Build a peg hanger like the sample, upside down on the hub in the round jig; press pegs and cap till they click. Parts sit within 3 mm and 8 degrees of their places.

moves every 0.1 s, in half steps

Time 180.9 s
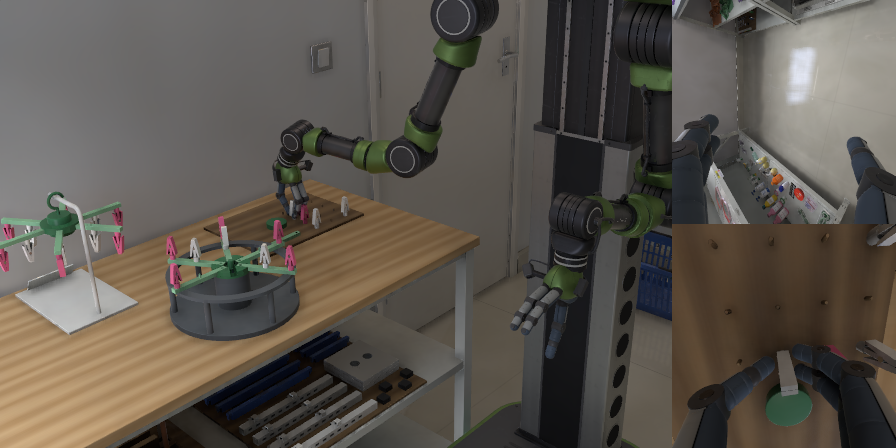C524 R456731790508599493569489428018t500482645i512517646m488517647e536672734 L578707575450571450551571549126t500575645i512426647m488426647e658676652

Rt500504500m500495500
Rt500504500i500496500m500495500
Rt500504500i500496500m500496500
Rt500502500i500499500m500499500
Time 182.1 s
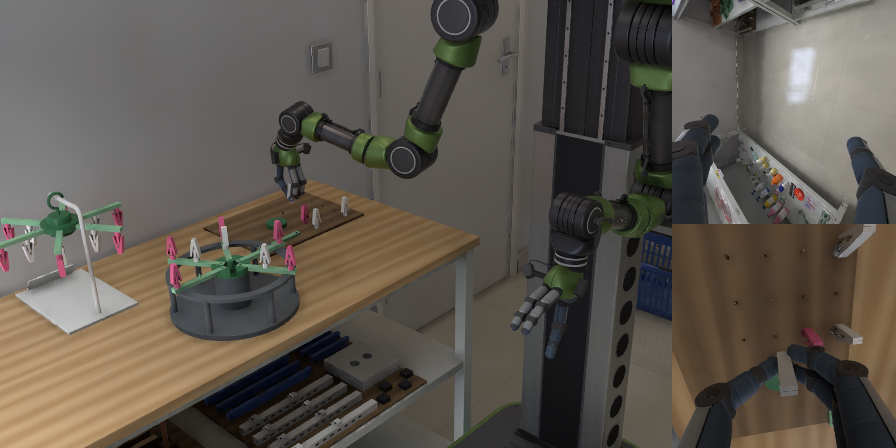C524 R455717788507599493569490428005t500489644i512512646m488510646e536672734 L578707575450571450551571549126t500575645i512426647m488426647e658676652

R486418374
R482426354
R483432344498500500500
R481434339
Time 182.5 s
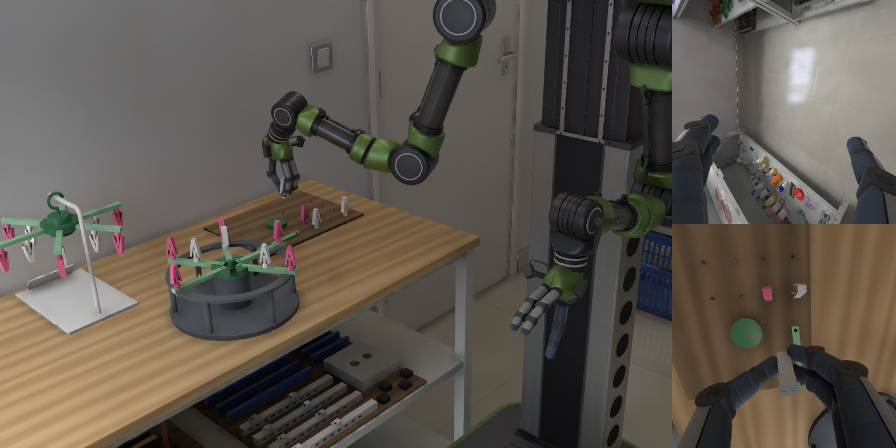C524 R452704764507600493569490428005t500489644i512512646m488510646e537674727 L578708575450571450551571549126t500575645i512426647m488426647e658676652

R482438337t500516493
R482440337
R480442337
R480442337498498500500
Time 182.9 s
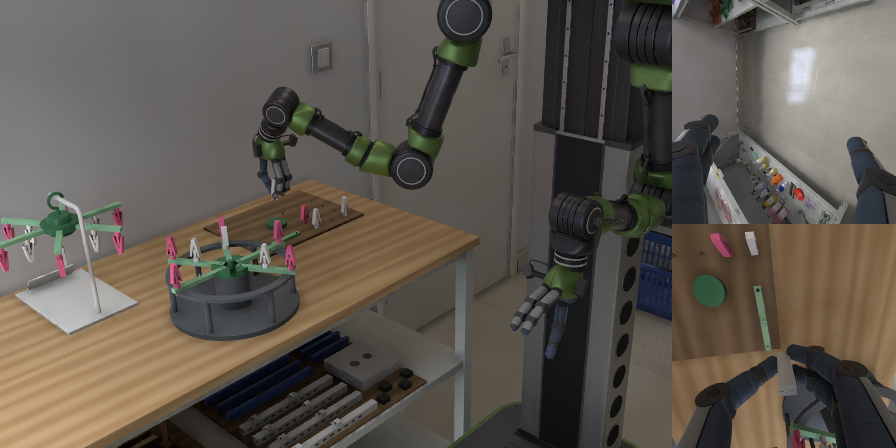C524 R448694739507600493569490428005t500488644i512511646m488510646e535674720 L578708575450571450551571549126t500575645i512426647m488426647e658676652

R480444335
R482444335
R482450335t500515493i500486494m500486494
R482462335
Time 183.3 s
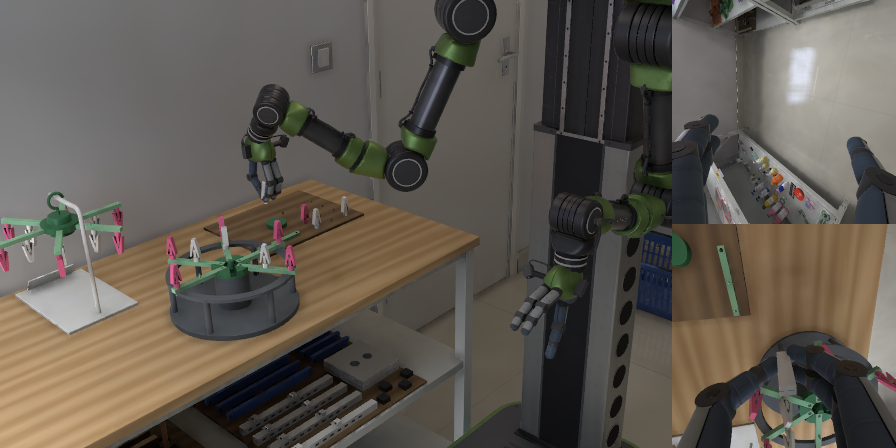C524 R445686713507600493570490429005t500488644i512511646m488510646e529672713 L578708575450571450551571549126t500575645i512426647m488426647e658676652

R483502346
R483542360
R489576390
R492588421
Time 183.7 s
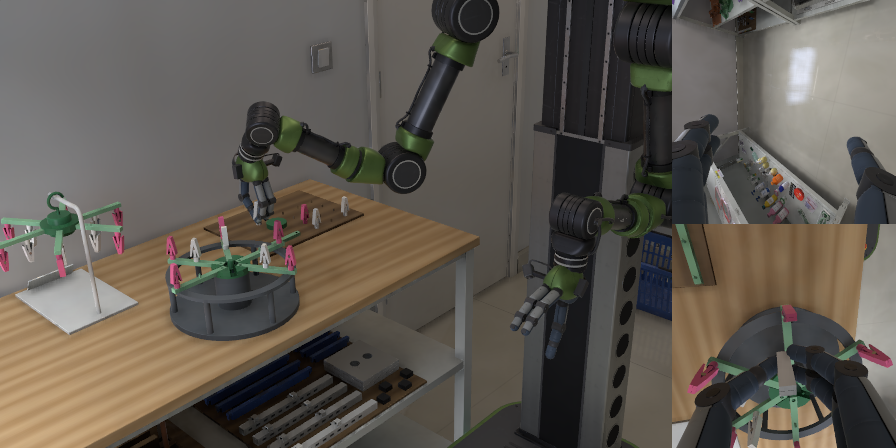C524 R442693692507599493570490429005t500488644i512511646m488510646e526670705 L578708575450571450551571549126t500575645i512426647m488426647e658676652

R496572453
R500548478
hold
hold
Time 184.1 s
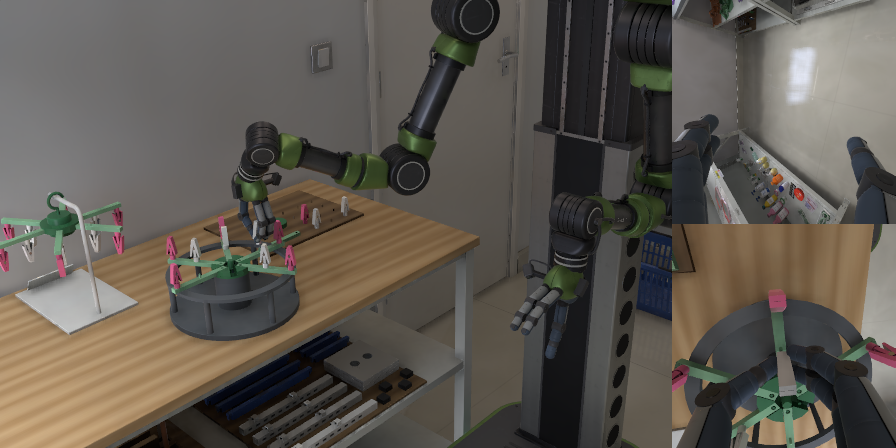C524 R442700687507599492570489429005t500488644i512511646m488510646e528670704 L578707575450571450551571549126t500575645i512426647m488426647e658676652

hold
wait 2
R502502500502496500500
R504506500504494498500
R504508500506492499500
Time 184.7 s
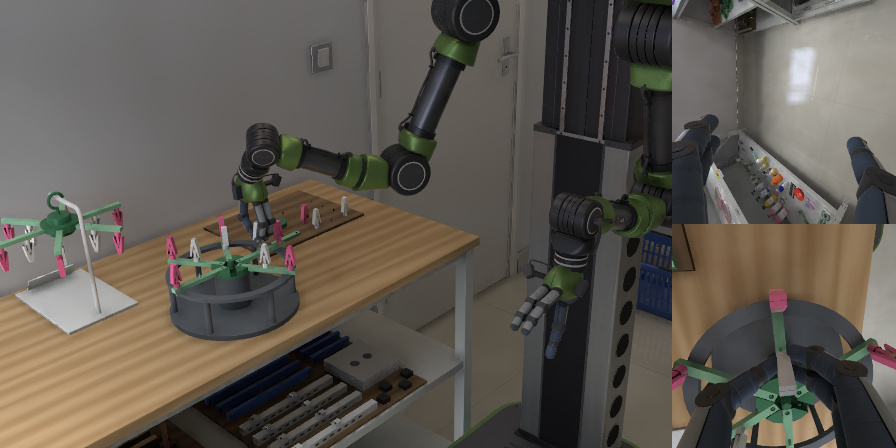C524 R442701687507599493571490430005t500488644i512511646m488510646e528671704 L578708575450571450551571549126t500575645i512426647m488426647e658676652

R504508500506492497500
R502508500
R502506500
R502508500
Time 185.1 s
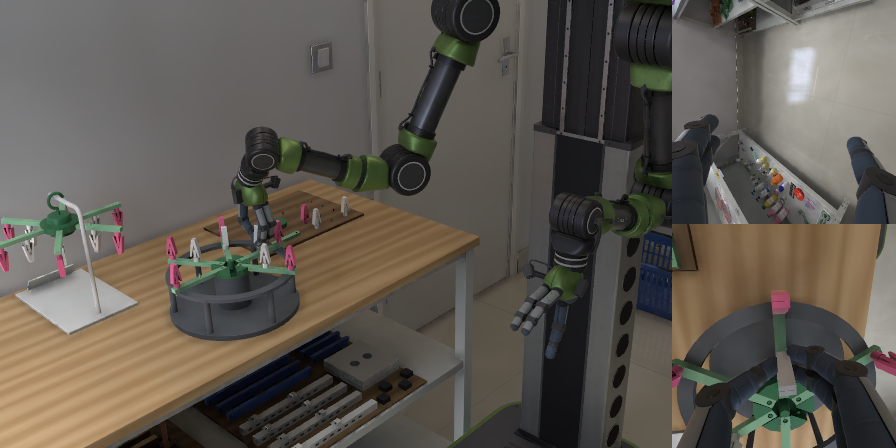C524 R442703687509600496573491432005t500488644i512511646m488510646e528670703 L578708575450571450551571549126t500575645i512426647m488426647e658676652

R502508500
R502508500
hold
hold
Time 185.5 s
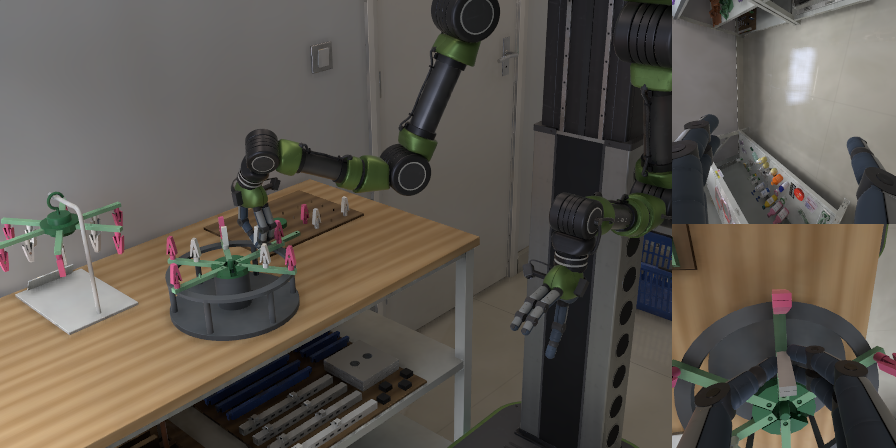C524 R442704687509600496573491432005t500488644i512511646m488510646e528671703 L578707575450571450551571549126t500575645i512426647m488426647e658676652

hold
R502506502
R502512502
R504518502
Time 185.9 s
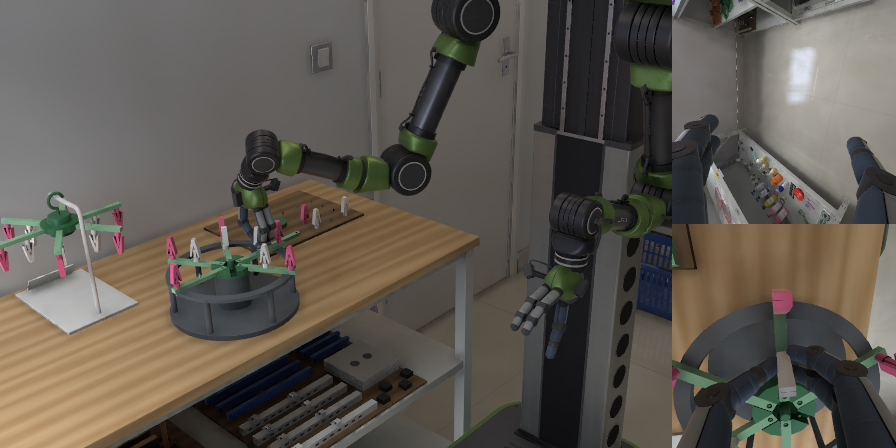C524 R442704687509600496573491432005t500488644i512511646m488510646e528671703 L578708575450571450551571549126t500575645i512426647m488426647e658676652

R504522500
R504524500
R502522500i500485493
R502512502
